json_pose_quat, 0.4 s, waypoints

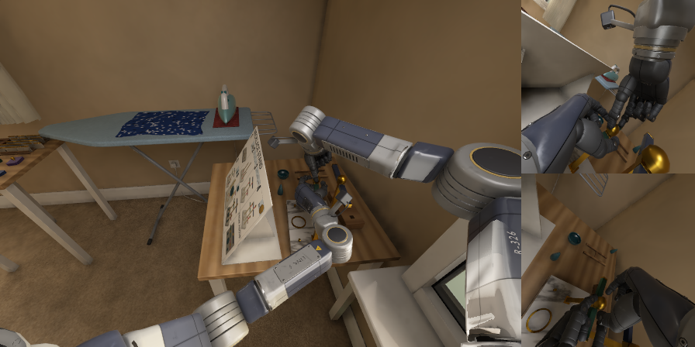R 640 -139 943, -14 -29 -95, 98 -19 -9, 20, tips 15 22 124, 15 71 126, 6 44 74, -10 40 66, -21 39 60. L 623 -137 927, 89 -41 -19, -43 -90 -9, 19, tips 15 -23 124, 15 -70 125, 7 -44 74, -10 -41 66, -21 -39 59. Base. Head 4 39. Camera 120 6 1363, 77 6 -64, 7 -100 0
{"right": {"position": [0.640, -0.139, 0.943], "rotation": [0.065, 0.757, 0.632, -0.149], "gripper": 0.020, "thumb": [0.015, 0.022, 0.124], "index": [0.015, 0.071, 0.126], "middle": [0.006, 0.044, 0.074], "ring": [-0.010, 0.040, 0.066], "little": [-0.021, 0.039, 0.060]}, "left": {"position": [0.623, -0.137, 0.927], "rotation": [0.108, 0.744, -0.196, 0.629], "gripper": 0.019, "thumb": [0.015, -0.023, 0.124], "index": [0.015, -0.070, 0.125], "middle": [0.007, -0.044, 0.074], "ring": [-0.010, -0.041, 0.066], "little": [-0.021, -0.039, 0.059]}, "base": [0.000, 0.000, 0.000], "head": [0.075, 0.685]}

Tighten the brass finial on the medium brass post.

{"right": {"position": [0.637, -0.144, 0.932], "rotation": [0.065, 0.758, 0.632, -0.150], "gripper": 0.013, "thumb": [0.015, 0.026, 0.124], "index": [0.015, 0.065, 0.126], "middle": [0.006, 0.043, 0.075]}, "left": {"position": [0.634, -0.144, 0.925], "rotation": [0.111, 0.744, -0.200, 0.628], "gripper": 0.020, "thumb": [0.015, -0.022, 0.124], "index": [0.014, -0.070, 0.125], "little": [-0.021, -0.039, 0.060]}, "base": [0.000, 0.000, 0.001]}
